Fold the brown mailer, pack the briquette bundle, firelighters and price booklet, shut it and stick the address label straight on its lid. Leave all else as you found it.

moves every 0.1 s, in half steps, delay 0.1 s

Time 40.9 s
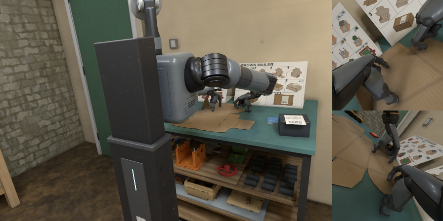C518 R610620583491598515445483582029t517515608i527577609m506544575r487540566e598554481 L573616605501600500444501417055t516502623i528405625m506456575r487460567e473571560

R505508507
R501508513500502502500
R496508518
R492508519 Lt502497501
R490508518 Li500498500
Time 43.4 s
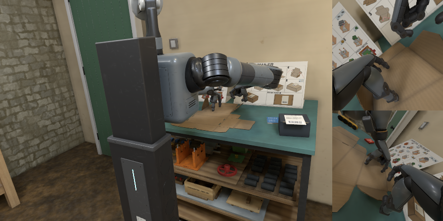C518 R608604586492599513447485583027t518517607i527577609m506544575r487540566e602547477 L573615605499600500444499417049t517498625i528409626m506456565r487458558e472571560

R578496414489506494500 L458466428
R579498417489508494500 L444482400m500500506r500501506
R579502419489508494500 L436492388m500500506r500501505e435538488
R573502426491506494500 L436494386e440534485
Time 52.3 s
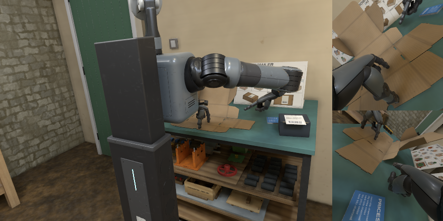C518 R626615543499600501422498563000t530582586i534645594m506544575r487540566e609547455 L540616539502600499444500417054t517502624i528406626m506456575r487460567e443591546

R505504505
R507506506
R505508505
hold
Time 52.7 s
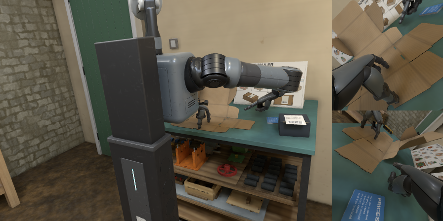C518 R627616544499600501422498563000t530582586i534645594m506544575r487540566e609547456 L540616539501600499444500417055t517502624i528405624m506456575r487460567e443591546

Li500501501
hold
L498536498
R503498503 L498532498
R503488503e500482500 L498520498e493486496
R503474503e500466500 L498504498e493470496
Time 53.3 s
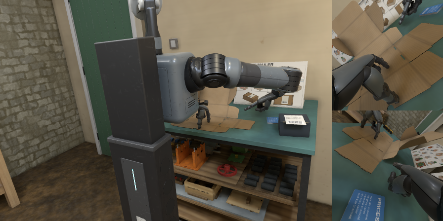C518 R627616544499600501422498563000t530582586i534645594m506544575r487540566e609547456 L540616539501600499444500417055t517502624i528406625m506456575r487460567e443591546

R502460502e500458500 L500484498e496458499
R500450500e500454498 L500460500t499500500e502456500
R498448500e500452498 L498448500t498501500e502456500
R498454500e500456498 L498452498e500458500
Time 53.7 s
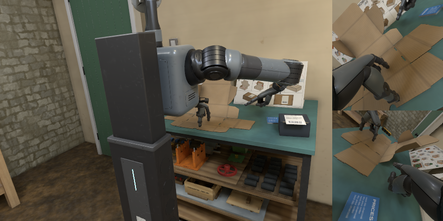C518 R627607544499600501422498563000t530582586i534645594m506544575r487540566e609539456 L540612539499600499444499417053t519500624i528406625m506456575r487460567e442583546

R500460500e500460500 L500458500e500458500
R500462500e500460500 L502460500e500458500
R500462500e500460500 L502462500e498458500
R500458500e500458500 L500458500e498458500
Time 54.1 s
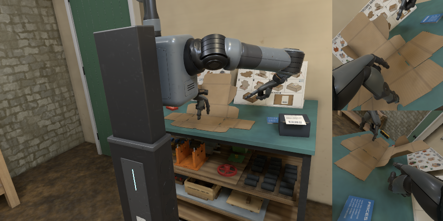C518 R627597544499600501422498563000t530582586i534645594m506544575r487540566e609529456 L540602539499600499444499417054t517501624i528406625m506456575r487460567e443574546

R500458500e500458500 L498458500e498458500
R498458500e500458498 L498458500e498458500
R500460500e500458500 L500462500e498458500
R500460500e500458500 L500460500e500458500
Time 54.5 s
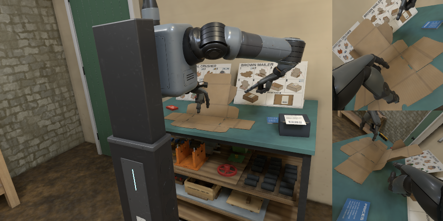C518 R627588544499600501422498563000t530582586i534645594m506544575r487540566e609520456 L540592539499600499444499417054t517501624i528406625m506456575r487460567e443565546

R500460500e500460500 L500460500e500458500
R500466500e500462502 L500466500e496458499
R500480500e498470502 L500480500e496466499
R498494500
